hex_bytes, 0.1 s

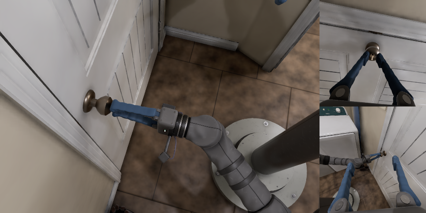R 184 413 421, -63 50 -60, -76 -25 60, 124. L -106 727 263, -96 0 27, 0 -100 0, 24. Camera 1663, 1 94 35, 100 -1 0

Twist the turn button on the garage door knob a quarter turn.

800800800800800800000800800800800800800FFD
